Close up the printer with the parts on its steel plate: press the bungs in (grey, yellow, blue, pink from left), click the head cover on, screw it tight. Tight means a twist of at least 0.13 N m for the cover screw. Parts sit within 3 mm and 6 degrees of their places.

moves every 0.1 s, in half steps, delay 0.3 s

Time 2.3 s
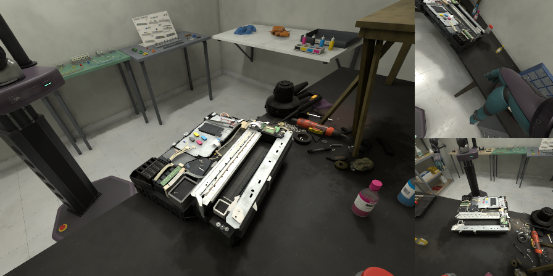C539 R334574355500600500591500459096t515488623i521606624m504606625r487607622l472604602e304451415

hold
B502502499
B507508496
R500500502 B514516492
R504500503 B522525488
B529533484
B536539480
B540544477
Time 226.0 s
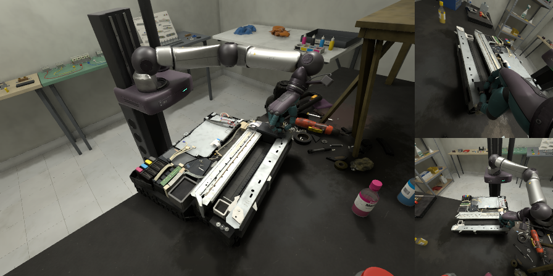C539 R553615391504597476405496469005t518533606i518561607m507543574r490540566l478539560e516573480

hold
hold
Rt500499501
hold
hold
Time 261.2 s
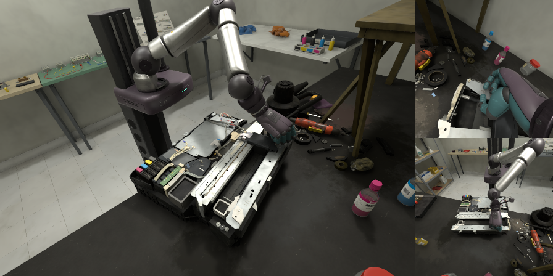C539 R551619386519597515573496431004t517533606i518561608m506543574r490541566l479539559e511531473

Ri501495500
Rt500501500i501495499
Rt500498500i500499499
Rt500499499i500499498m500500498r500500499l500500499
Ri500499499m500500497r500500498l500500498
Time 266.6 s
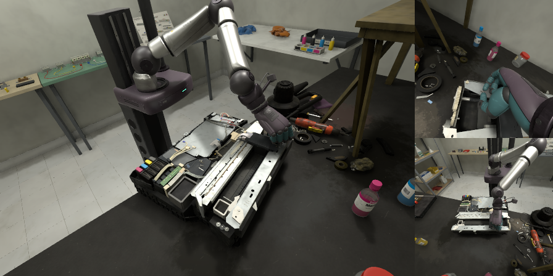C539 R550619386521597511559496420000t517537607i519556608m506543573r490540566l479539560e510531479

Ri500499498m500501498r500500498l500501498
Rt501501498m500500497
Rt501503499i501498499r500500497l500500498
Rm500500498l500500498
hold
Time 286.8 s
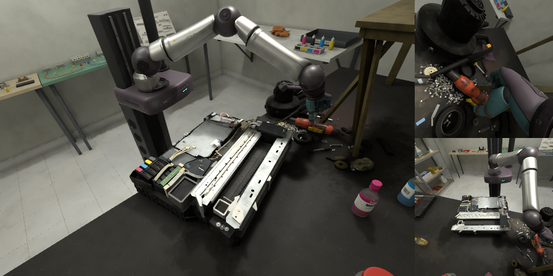C539 R596628425515598485556504583039t515509625i515584625m507544574r490540566l479539559e514537458

hold
R498496500
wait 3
R498498500
hold
hold
R496514499498494500500
R494528497498488500500
R494540497500486500500
R496542497500490500500
R496542499
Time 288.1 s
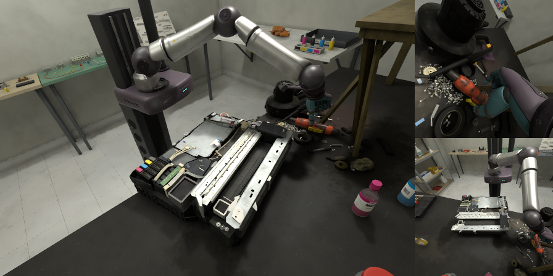C539 R596628425515598485555504583039t515509625i515584625m507544574r490540566l479539559e514537458

R496538499
R496528501
R498514500
hold
hold
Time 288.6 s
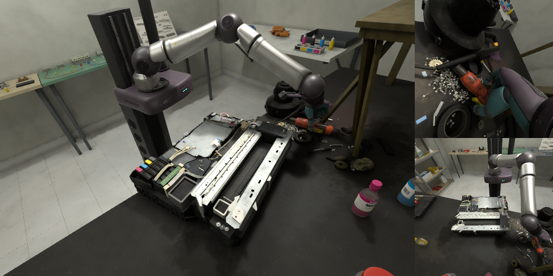C539 R596636425516598486550505586039t515509625i515584625m507544574r490540566l479539559e515543455

hold
Rt500512500i500487500
hold
Rt500512500i500488500
Rt501504499i501496499
Rt501513498i502487498m500500498r500500498l500500498
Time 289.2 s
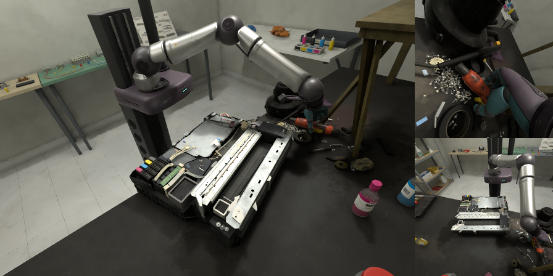C539 R596638425516598486550504587032t515514625i514579625m507544574r490540566l479539559e516544454

Rt502522495i503478495m500500497r500500497
Rt502525495i503476495m500500497l501500497
Rt502526494i503475494m500500497r500500497
Ri503475494m500500497r500500497l501501498
Rm500500497l500500498
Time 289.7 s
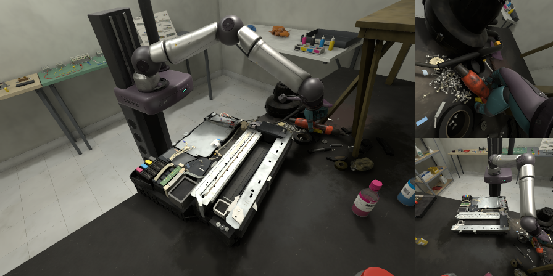C539 R596638425516598486550505587028t515517624i515576625m507544572r490540564l479539558e516544454

Rm500500497r500500497l500500498
hold
Rm500500497r500500497l500501498
hold
R498492500m500500497r499501498l500501498
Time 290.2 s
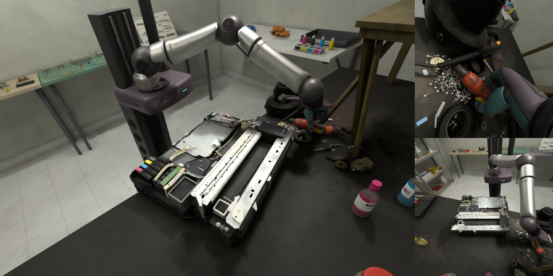C539 R596638425516598486550505587026t515518624i515574625m507544567r491540560l479540554e516544454

R498476500
R496454499502504500500e497480510
R488424496507512507500m500501499r500501499l500501499e490464511
R481398491512522514500e484450510
R472374486519534521500e479438503
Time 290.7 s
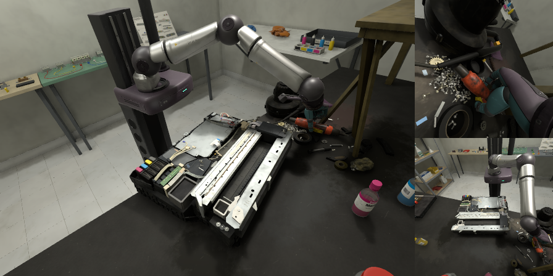C539 R596637425516598486550505587026t515518624i515574625m507544564r490541557l479541552e516544454

R467360479525544524500r500501499e476434496
R463352476530550527500e473434490
R459354474532554527500
R458364471537556526500
R454378467537558524500
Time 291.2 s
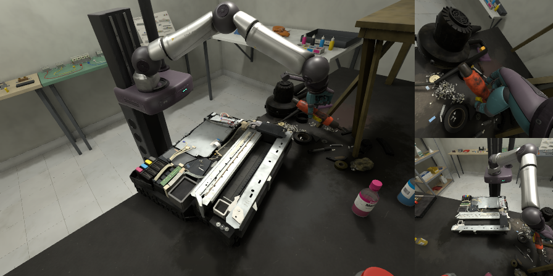C539 R592617423503600494565502576027t516518624i515574625m507545563r490542556l478542551e513534456

R455398463539560520500
R454416459540560516500e473458480
R454434459541560512500
R452446456541562510500
R452454456541562508500
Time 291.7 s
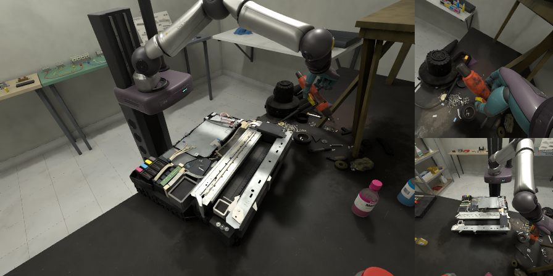C539 R583593418490598520588500547027t515518624i515574625m507545563r490542556l478542551e506522452

R450458454542562504500
R448458456540560500500
R448460456541560496500e465458493
R446460457539560494500
R446460457540562492500
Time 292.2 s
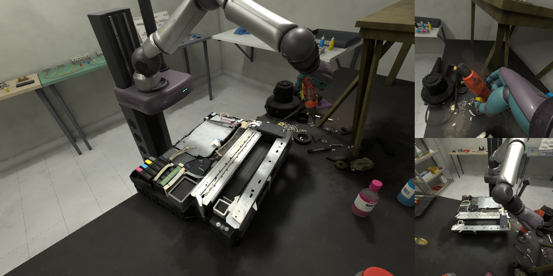C539 R574583410500586551600498504027t515518624i515574625m507545563r490542556l478542551e499512449

R445460459538562488500
R445460459537562483500
R445462461535560481500e455456505
R445464461534560477500e454460507
R445470463532558474500e459464506
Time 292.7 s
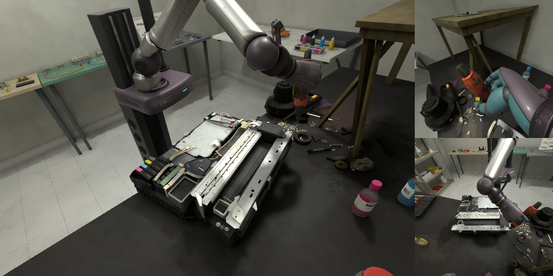C539 R566575403529570565593496463027t515518624i515574625m507545563r490542556l478542551e491503448

R446478466531556468500e465472501
R448494470530552462500
R454506473529548458500
R459514478525540457500
R464514481518534462500
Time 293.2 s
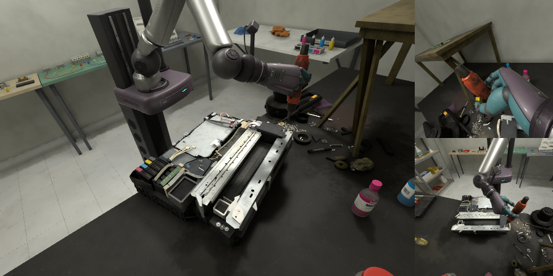C539 R559569396561550562574494433027t515518624i515574625m507545563r490542556l478542551e484496449

R474510486510522473500
hold
hold
hold
hold
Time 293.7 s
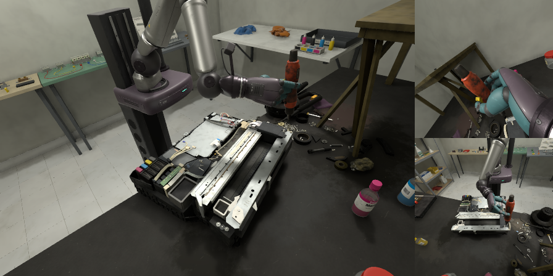C539 R553571392584524549553488416027t514518624i515574625m507545563r490542556l478542551e485498445

hold
hold
R498500500t503520496i502481496r500501500
R496504499t504516497i502484497
R496508499t504514498i502487498
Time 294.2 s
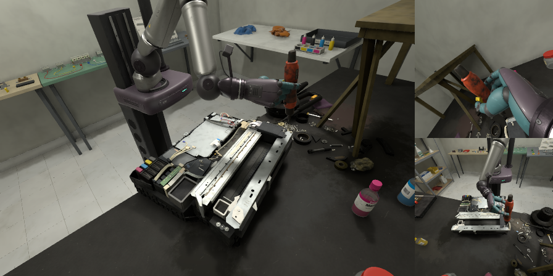C539 R553571392584523549552488416027t514518624i515574625m507545563r490542556l478542551e485498445

R494510499t503512498i502488498
R494510497t501512498i501489498
R494510497t500511499i501489499
R496510497i501490499
R496510497t501511499
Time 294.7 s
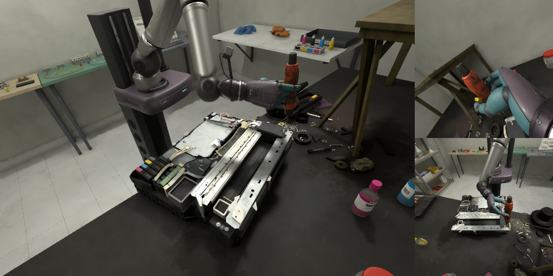C539 R553573392584523549552488416030t516516624i514576625m507545563r490543556l478542551e486499444

Rt502511499
Ri502490499
hold
hold
Rt502510499
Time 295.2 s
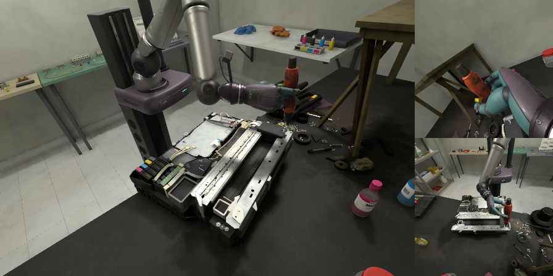C539 R552575391584523549552488416031t515515625i514577625m507545563r490543556l478542551e487500443

hold
hold
R492502501t501510499
R488504502
R483508504
R481508503
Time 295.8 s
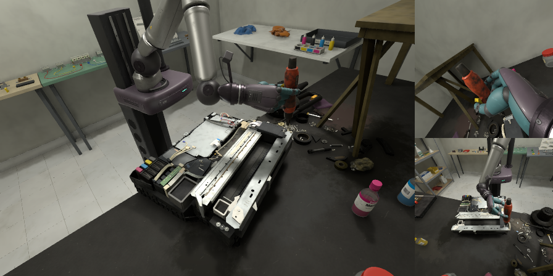C539 R552575391584523549552488416031t515515625i514577626m507545563r490543556l478542551e487500443

hold
hold
hold
R496498501
hold
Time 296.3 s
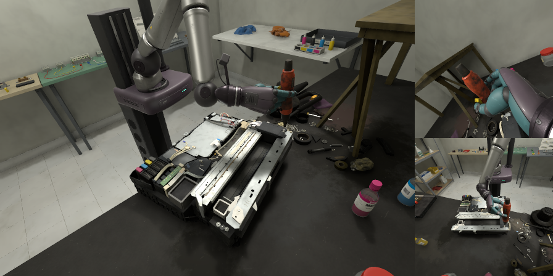C539 R550576392584523549552488416031t515515625i514577626m507545563r490543556l478542551e487501442

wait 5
R496498499502502500500
hold
R496500499
R498500500
R498502500
R498502500
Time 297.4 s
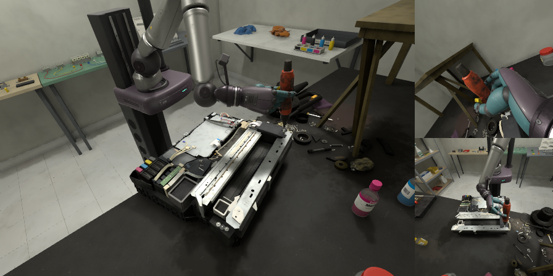C539 R550577392584523549552489415031t515515625i514577626m507545563r490543556l478542551e487501442

R496502499
R496502499
R496502499
R498502500
R498502500
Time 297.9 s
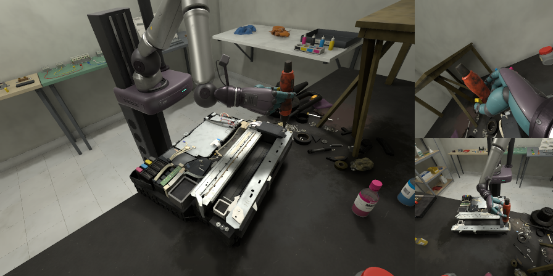C539 R550577392585523548552489415031t515515625i514577626m507545563r490543556l478542551e488501442

R498502500
R496504499
hold
R496502499
hold
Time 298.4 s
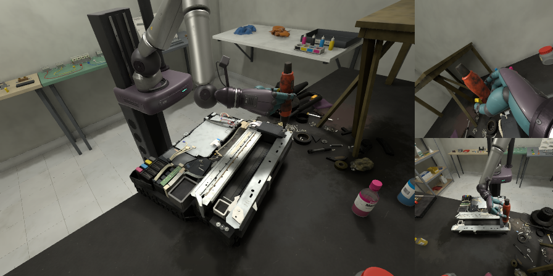C539 R550578392585523548552489415031t515515625i514577626m507545563r490543556l478542551e488502441

hold
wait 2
R498500500t503517497i502485497m500500501r500500501l500500501
Rt503525495i503477495
Rt503526495i503476494r499500500
Ri503476494m500500499l500500499
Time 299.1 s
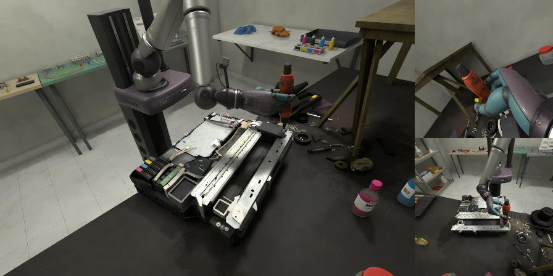C539 R550579392585523548552489415031t515515625i514577626m507545563r490543556l478542551e489502441

R496500499
Rr500500499
hold
R498500500
hold
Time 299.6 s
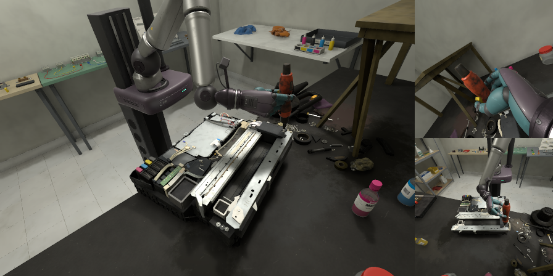C539 R550579392584523548552489415027t515518624i515574625m507545563r489543557l478542551e489503441

R498502502
hold
hold
hold
hold
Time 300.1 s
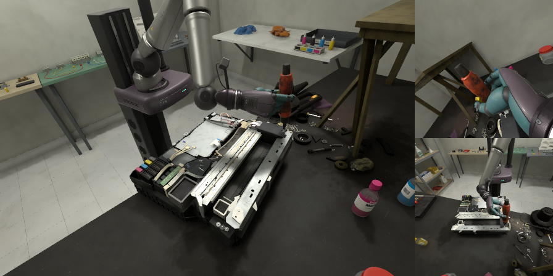C539 R550579392584523549552489415027t516518624i515574625m507545563r490543556l478542551e489503440

hold
hold
R498502500
hold
hold
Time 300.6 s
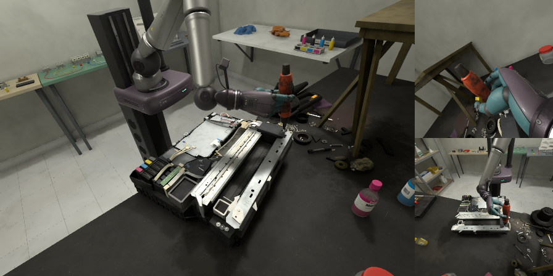C539 R550579392584523549552489415027t516518624i515574625m507545563r490543556l478542551e489503440

hold
hold
hold
R498502500
hold
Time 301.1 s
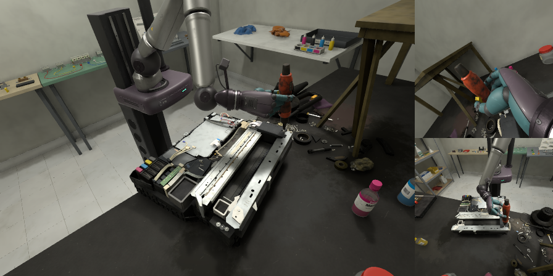C539 R550580392584523549552489415027t516518624i515574625m507545563r490543556l478542551e489503440

hold
hold
hold
R498502500
hold
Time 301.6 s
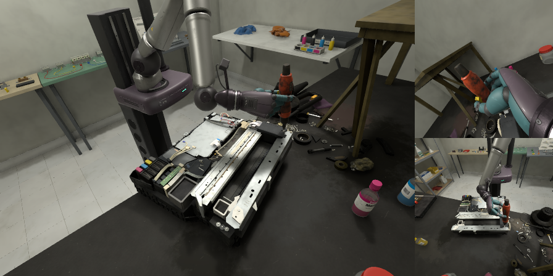C539 R550580392584523549552489415027t516518624i515574625m507545563r490543556l478542551e489503440

hold
Rt500523495
R498502502
hold
R498504502
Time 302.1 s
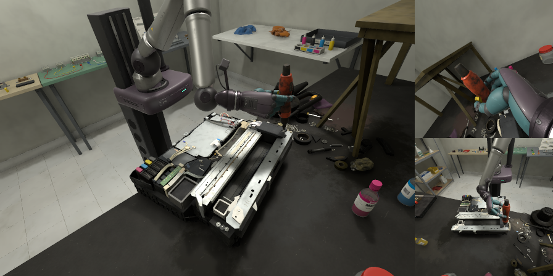C539 R550580392584523549552489415027t516518624i515574625m507545563r490543556l478542551e489503440

hold
hold
hold
hold
R498504500
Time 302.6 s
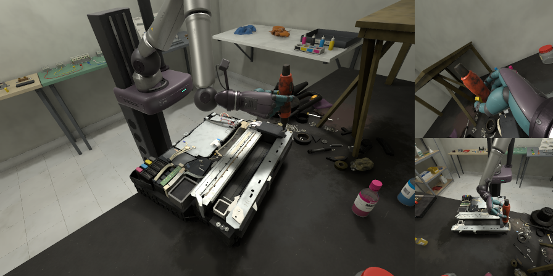C539 R550580392584522549552489415027t516518624i515574625m507545563r490543556l478542551e490503440

hold
hold
hold
hold
R498504502
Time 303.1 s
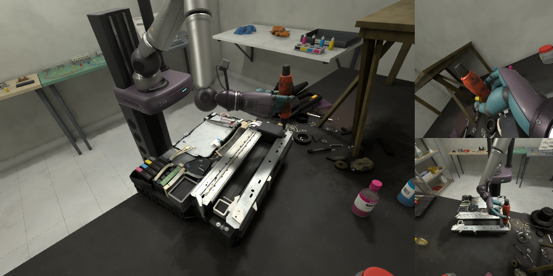C539 R550580392584522549552489415027t516518624i515575625m507545563r490543556l478542551e490504440

hold
hold
hold
R498504500
hold
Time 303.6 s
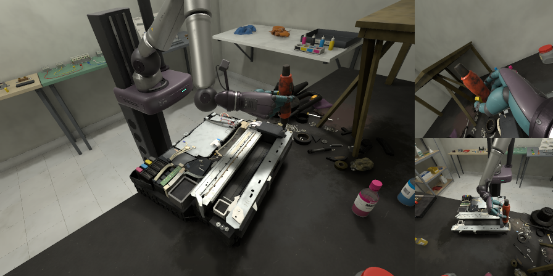C539 R550580392584522549552489415027t516518624i515575625m507545563r490543556l478542551e490504440

hold
hold
hold
hold
hold
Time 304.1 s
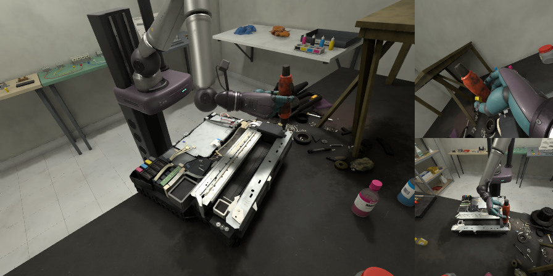C539 R550581391584522549552489415027t516518624i515574625m507545563r490543556l478542551e490504440

hold
hold
hold
hold
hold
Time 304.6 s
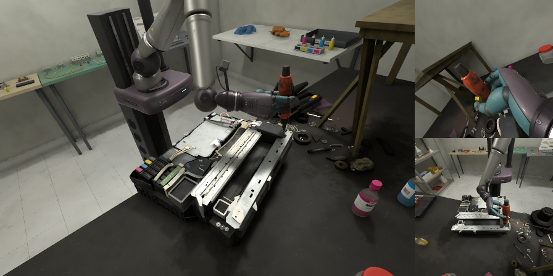C539 R550581392584522549552489415027t516518624i516575625m507545563r490543556l478542551e490504440

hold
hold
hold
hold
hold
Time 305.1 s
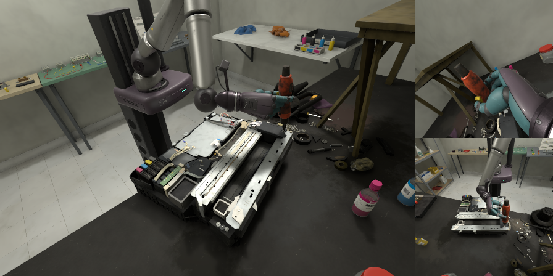C539 R550581392584523549553489416027t516518624i516575625m507545563r490543556l478542551e490504439

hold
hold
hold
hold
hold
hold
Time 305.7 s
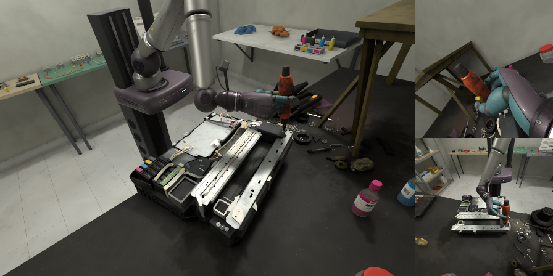C539 R550581392584523549553489416027t516518624i516575625m507545563r490543556l478542551e490504439

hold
R498488502t500523495i502475493
R502474502500500502500t500524495e489484519
R511458510495494509500
R524446518491484519500t502524495
R538444528483472532500
R548450531478464539500
R554466534473456543500t504525494
R554482532470450540500
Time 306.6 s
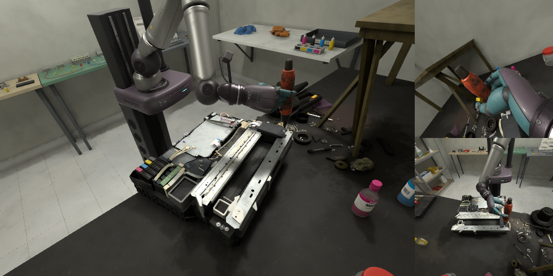C539 R553575394578531554559491420027t513518624i514574625m507545563r490543556l478542551e486499445

R552502532466446535500e529522510
R550516532465442529500e544536501
R550524534464440525500e551544498
R549526536465440521500e550548493
R547528535463438517500e547550495
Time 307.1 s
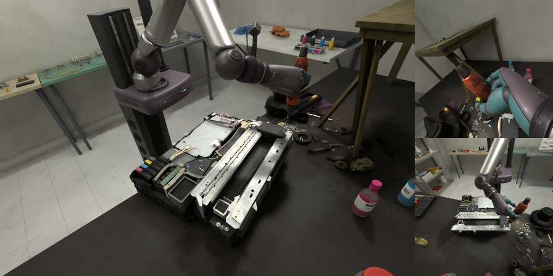C539 R561573400551557565581495441027t514518624i514574625m507545563r490543556l478542551e485497449

R547528537462438512500e547550497
R547528537460438510500
R547528539459438506500
R547528539459438504500
R544530541460438500500
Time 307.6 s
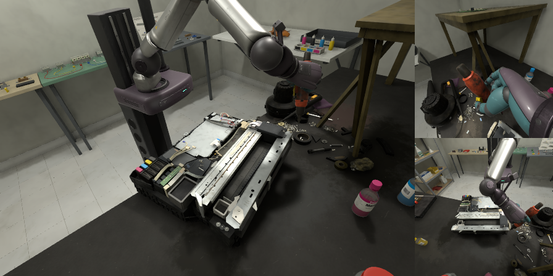C539 R570579407516577562598497479027t514518624i514574625m507545563r490543556l478542551e494506449

R544530541458438496500
R542532541459438492500e534546513
R542538541457438488500
R540550540458440486500
R540568540456442481500
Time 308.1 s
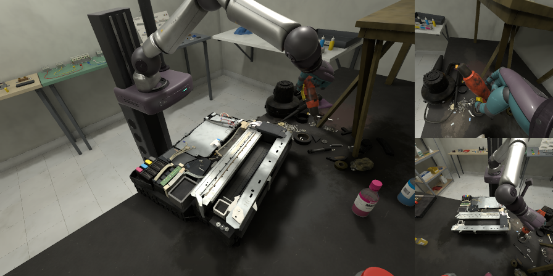C539 R579587415492593537597498525027t515518624i514574625m507545563r490543556l478542551e502516450

R539584538455444477500
R539604534455448473500e527544534
R538620532454450469500e531550537
R536634528455452465500
R532638527457454463500
